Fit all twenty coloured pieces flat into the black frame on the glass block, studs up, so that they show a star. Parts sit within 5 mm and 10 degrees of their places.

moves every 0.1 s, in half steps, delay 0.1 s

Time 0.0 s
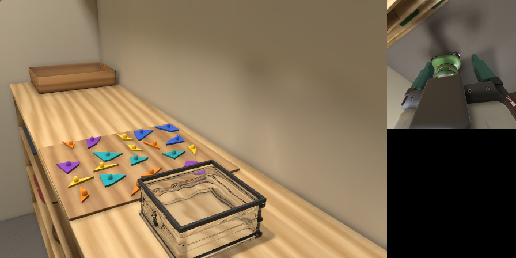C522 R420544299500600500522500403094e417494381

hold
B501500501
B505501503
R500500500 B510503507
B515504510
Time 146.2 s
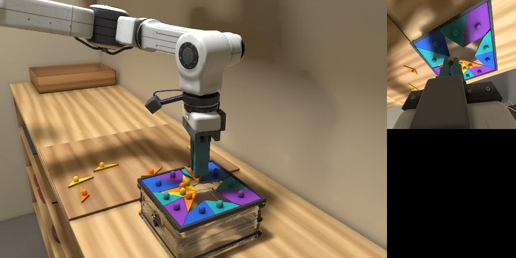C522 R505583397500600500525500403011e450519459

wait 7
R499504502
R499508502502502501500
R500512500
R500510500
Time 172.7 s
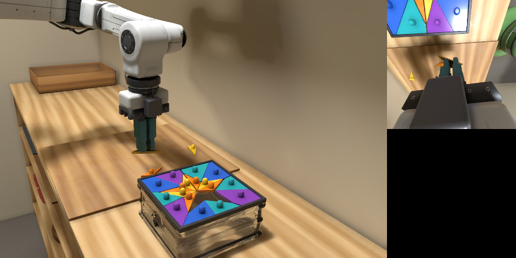C522 R478579416499600500418499442010e427508479

R593486413500546497500
R591492415501546498500
R589504418500544500500e580500416
R576516430498538499500
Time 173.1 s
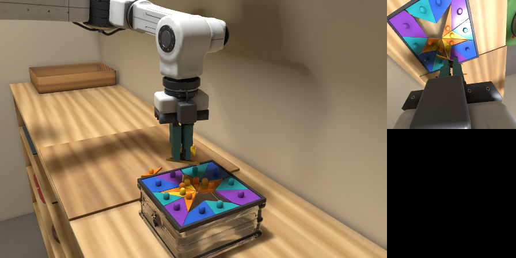C522 R498576398499600500404500473010e449508463

R558528449500528497500
R534530471500516497500
R515526489501508498500
R504516498
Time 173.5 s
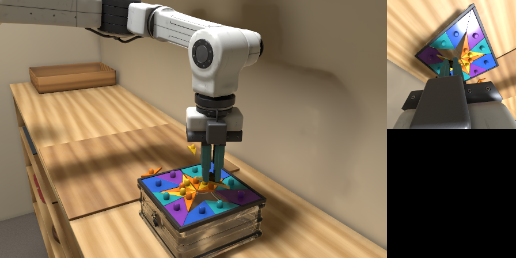C522 R511581386500600500400500495010e459511449

R500506500
hold
hold
hold
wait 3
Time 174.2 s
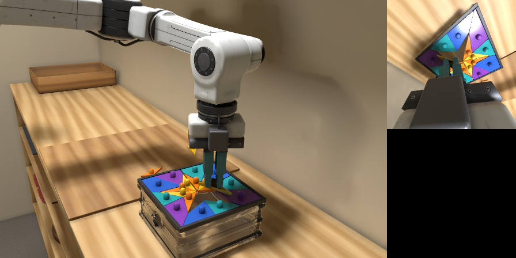C522 R512583386500600500400500496010e460512449

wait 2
R500500500
R500504500
R500508500
R499512502
R499512502
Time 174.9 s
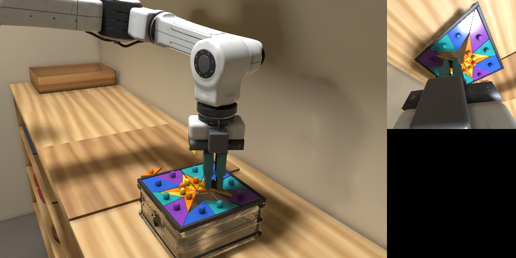C522 R512584386500600500400500496010e459512449

R500510500
R500510500
R500510500
R500508500
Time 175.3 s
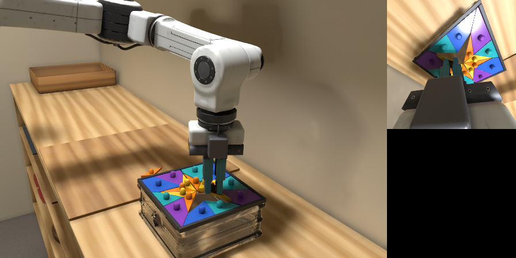C522 R512587386500600501400500496010e459514448

R502504501
R502504501
hold
R500502500
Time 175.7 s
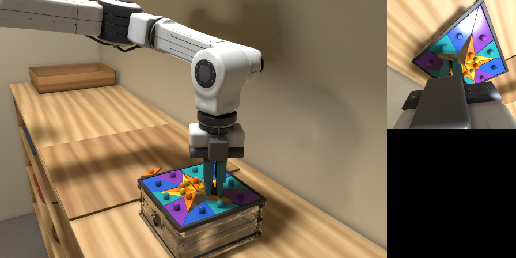C522 R512588387500600500400500496010e459515448

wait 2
R500500500499500502512
hold
R500502500500500500500
hold
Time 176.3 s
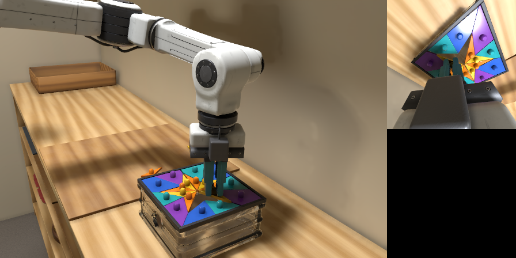C522 R512588387499600500400499496011e459515448

hold
hold
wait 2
R500488500
R497476503e499482504
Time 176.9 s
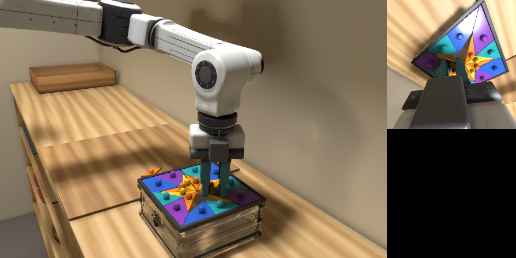C522 R512588387500600500400500496022e459515448

R488464518500496500500e488470524
R471460541500494500500
R453470570500490500500
R438482591500486500500
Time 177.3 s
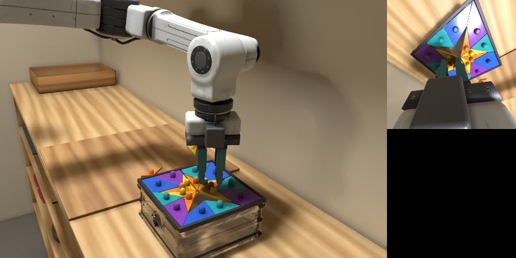C522 R510583389500600500400500494022e457510453

R430500603500484500500e413496589
R428512606500484500500e408494583
R428524606502484501500e405502574
R429532605500484503500e397514568
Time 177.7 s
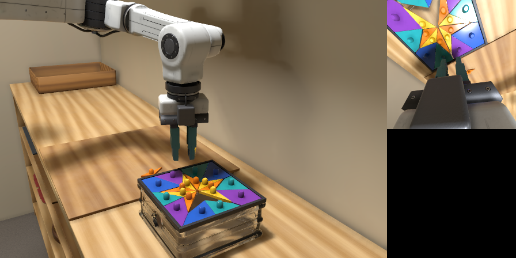C522 R497580408501600500401501484022e439509471

R433544597499486502500e400520555
R439556587500488500500e407524543
R456564562500490500500e436528525
R472562540
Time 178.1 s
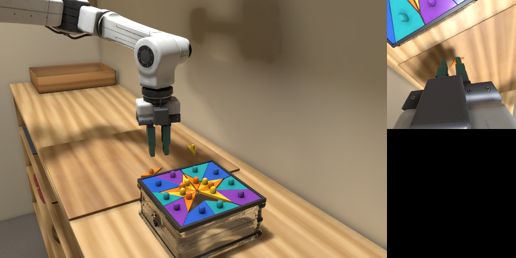C522 R481590432500600500404500472022e418513483

R486550520502498501500
R494534508
R499516502
hold
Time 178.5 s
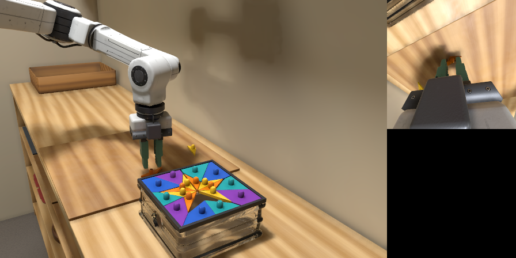C522 R477601437500600500405500470022e413518484

hold
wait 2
R500506500
R500516500
R501518498
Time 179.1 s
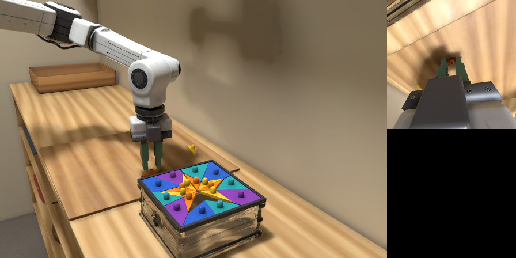C522 R477602437500600500405500470022e413519484

R501514498500498500478
R500510500
R500506500
R500502500
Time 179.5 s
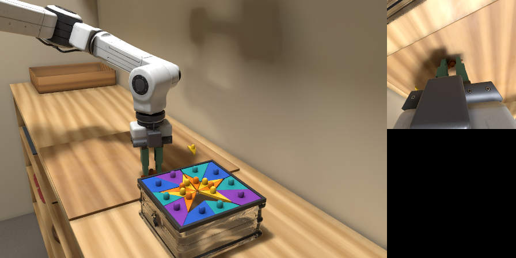C522 R477605437500600500405500469022e413521483

hold
hold
R500490500
R501474498500502500500
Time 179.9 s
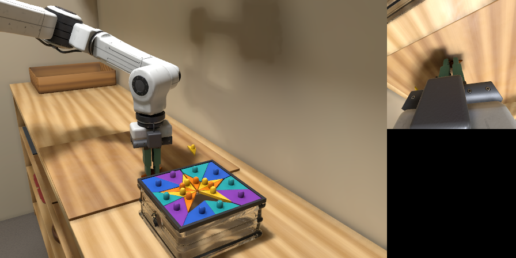C522 R477606437500600500405500469011e413521483

R502450494500504500500
R507430485500510500500e512456505
R520414467500524500500e531448497
R530410445500538500500e555444483
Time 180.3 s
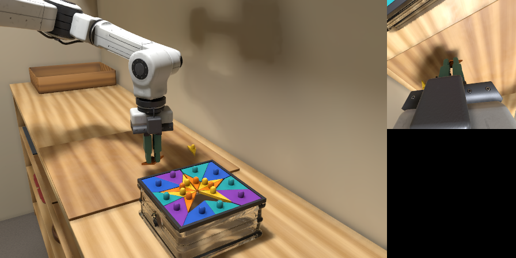C522 R478594435500600500403500474011e414516484

R540422427500550500500
R547438415500560500500
R551456407500564500500
R552468406500566500500e586486444
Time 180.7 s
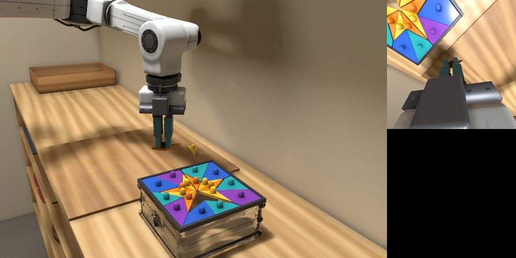C522 R487579419500600500401500513011e428507479

R552482406500566500500e583490437
R553492404500566500500e583494428
R552502406500564500500e575506425
R550512409498562499500e566508427
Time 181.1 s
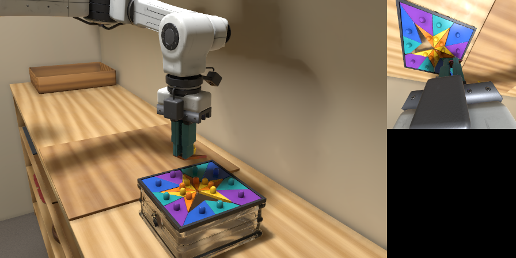C522 R499576399499600501419499558011e446504465

R542522424498554499500e552516434
R533528441500542497500e538518448
R519526464500526497500
R510524482500512500500
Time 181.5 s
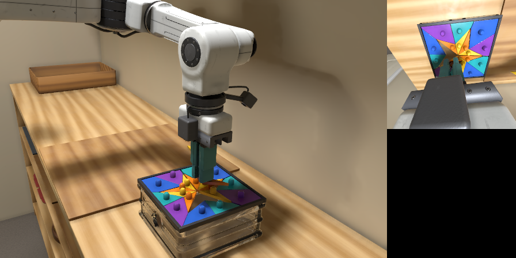C522 R507580384500600500444500583011e458507451

R504512495500504500500
hold
hold
hold
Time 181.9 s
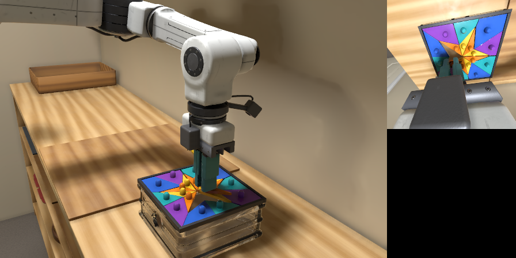C522 R508583383500600500447500585011e460509449

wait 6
R498502499
R500506500
R500510500
R500512500
R498512499
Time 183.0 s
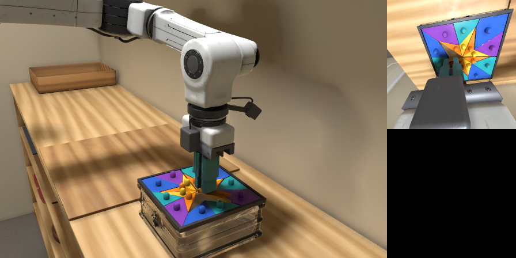C522 R508584383500600500447500585011e460510448

R500510500
R500510500
R500510500
R500506500
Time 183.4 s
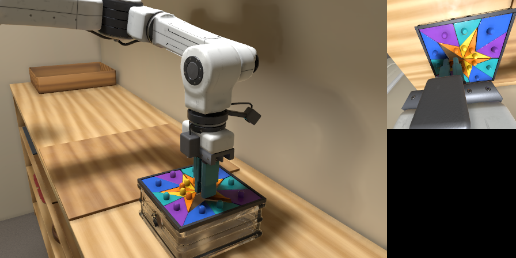C522 R508586383500600500447500585011e460511448

R502504501
hold
R500502500
hold
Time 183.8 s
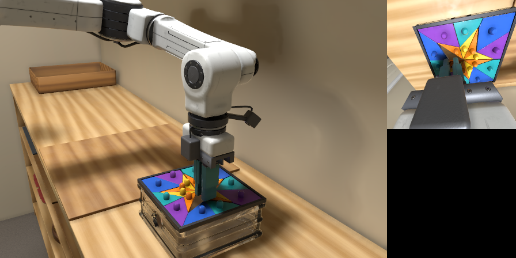C522 R508588383500600500447500585011e460512448

hold
R500500500500500500511
hold
hold
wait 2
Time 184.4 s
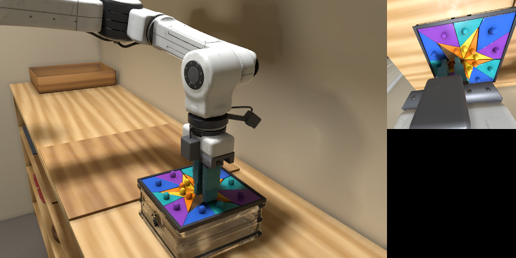C522 R508588383500600500447500585021e460512448

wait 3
R498490499
R499478502
R498468524501498496500
R496466551505498491500
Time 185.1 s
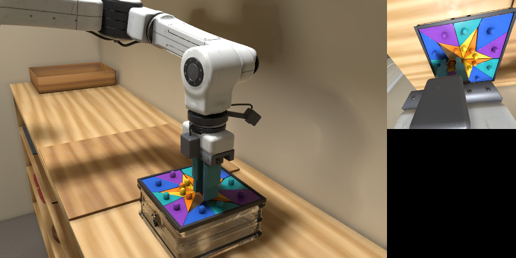C522 R508586383500600500447500585022e460511448

R494474586509498486500e460466558
R492486607511498483500e447466568
R491498624514496480500e435468576
R489504629514496480500e429476574
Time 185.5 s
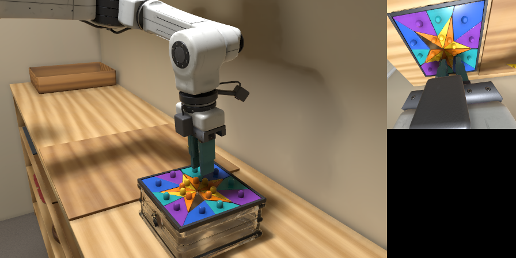C522 R507581397508600505446500584022e451505460

R489510629514496480500e425484568
R492508629514496480500
R489516629514496480500
R489520629514496480500
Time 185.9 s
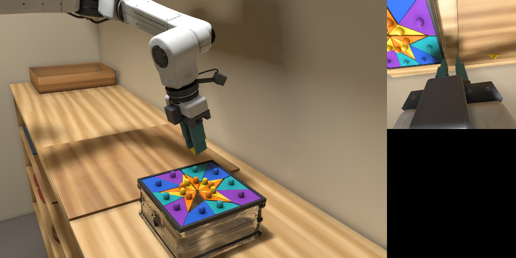C522 R504582427524596516443500582022e436501474

R489522626514496480500e426498543
R491526624514496480500
R490532622514496480500
R489540613514496483500e423556527
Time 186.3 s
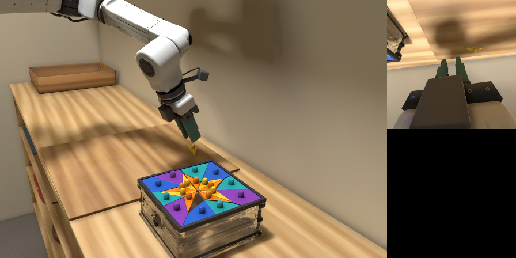C522 R502587454537589526441500581022e419501483

R491542589511498486500
R495544563508498491500
R498536534505500494500
R497528513
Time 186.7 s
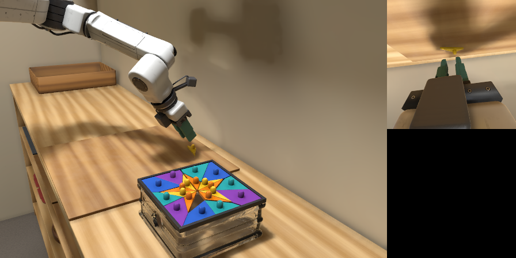C522 R500595472544583533440500580022e407511487

R499514502
hold
hold
hold
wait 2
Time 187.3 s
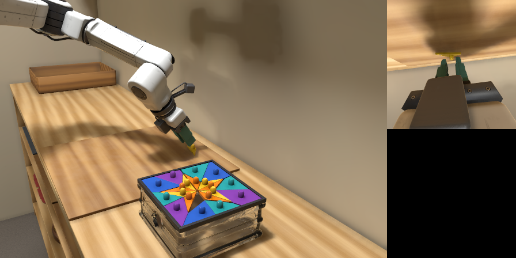C522 R500600475546582535440500580022e406514487

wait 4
R509504505
R517510511
R520514514
R517514514
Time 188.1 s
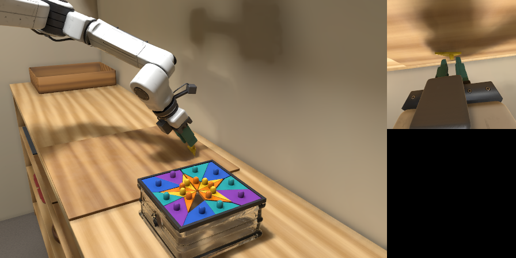C522 R501601476546582535440500580022e408514486

R512512510
R509510505500500500478
hold
R500502500
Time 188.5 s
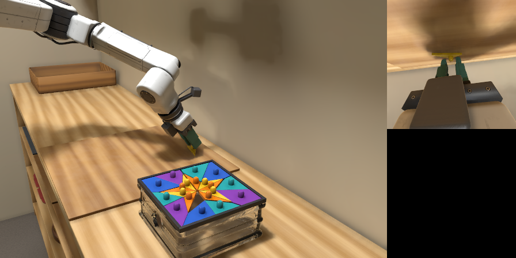C522 R504604479546582535440500580022e410516485

hold
hold
R500500500
hold
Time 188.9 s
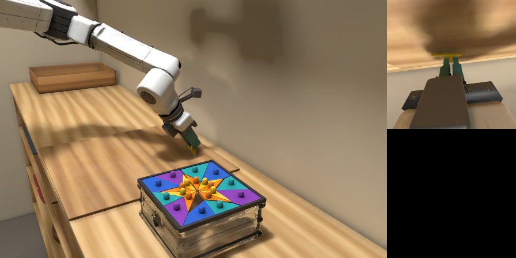C522 R505604479546582535440500580010e410516485

hold
R500490500
R500476497
R500454484500502500500
R501440464500506500500
R502432432500512500500
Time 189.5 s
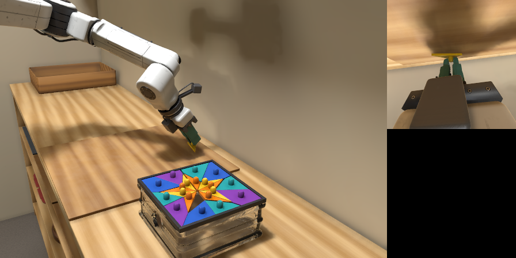C522 R505599478546582534440500580010e409513486

R503434402500516500500
R502444382500520500500
R501454376500522500500
R502464372500522500500
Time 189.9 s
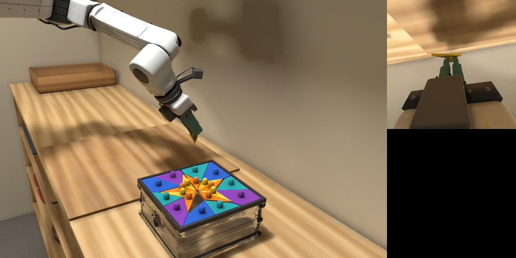C522 R505586459550582529449500586010e413506485

R503468368500522500500
R502474366500522500500
R502478366500522500500
R502484366499524502500e576496452
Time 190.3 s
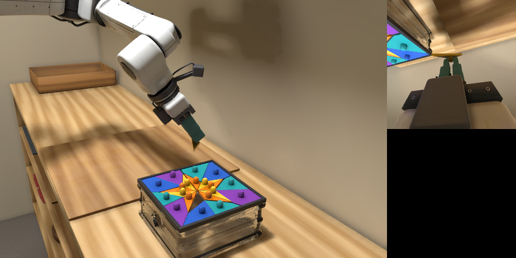C522 R506579435553582522462500593010e425504480

R503490365499524502500
R502496366500522500500
R501502371500522500500
R500510391500520500500
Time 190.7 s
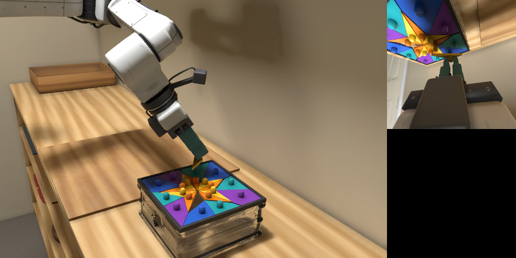C522 R507577406556582513478500598010e442504469

R500516415498514499500
R499520448498508499500
R499518473500506500500
R500510490
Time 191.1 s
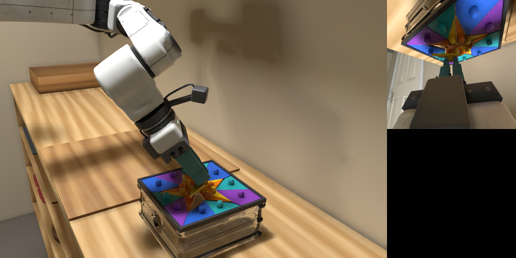C522 R507580384557582505491500600010e453509458

hold
R500500500
hold
hold
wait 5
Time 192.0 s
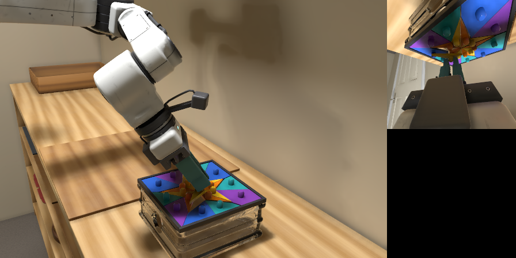C522 R507581383557582505492500600010e453510457

hold
R498502499
R498506499
R498510499
R500510500
R500510500
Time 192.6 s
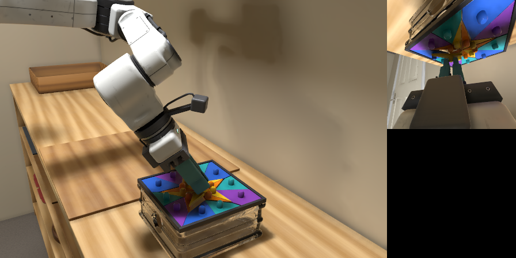C522 R507583383557582504492500600010e453510457

R500510500
R500512500
R500510500
R498506499
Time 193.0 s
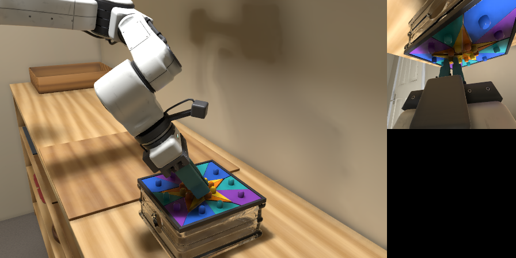C522 R507585383557582505492500600010e453512457

R500504497
hold
R500502500
hold
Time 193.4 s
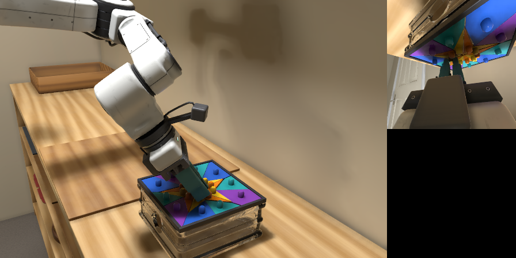C522 R507586382557582504492500600010e454513456

hold
R500500500500500500512
hold
hold
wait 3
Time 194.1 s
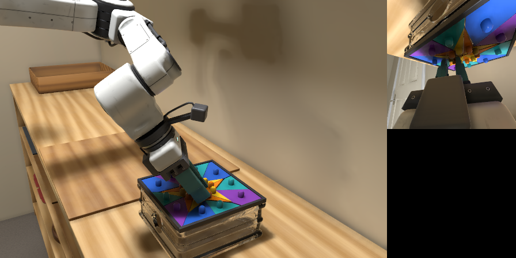C522 R507586382557582504492500600022e453513457

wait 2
R500488500
R499476502500500503500
R492458509500500516500
R486446517499498533540
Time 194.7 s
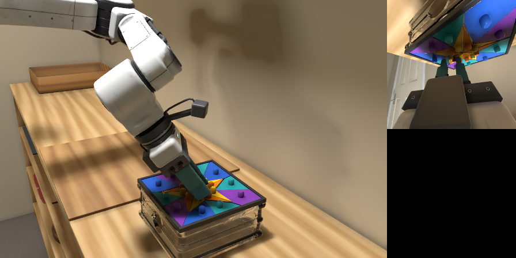C522 R507584382557582504492500600022e453511457

R480432525496498549540
R474428528496500559540
R476432526494500557540
R478446521495500550540
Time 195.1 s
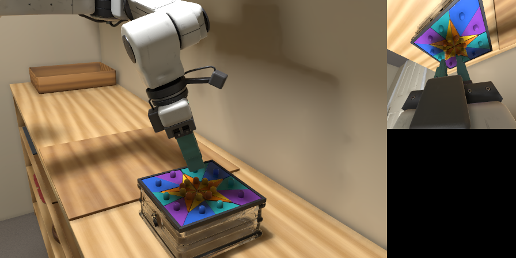C522 R503571387528596503491499600031e452501460

R483466514496500536540
R490484510498502522540
R496494505498500512536
hold
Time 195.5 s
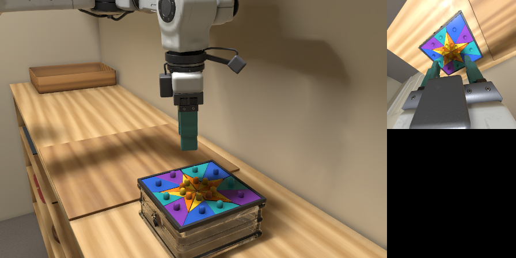C522 R499563391502600500492500600062e452499459

R498500499500500500500
hold
hold
hold
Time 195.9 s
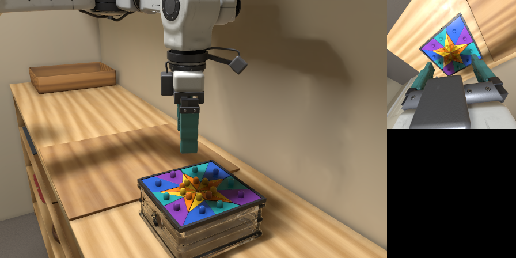C522 R499563391500600500492500600093e452499459

hold
hold
hold
hold
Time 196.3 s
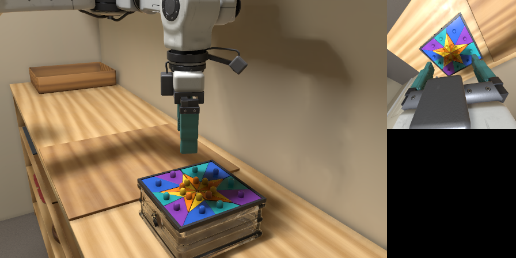C522 R499563391500600500492500600094e452499459

hold
hold
hold
hold
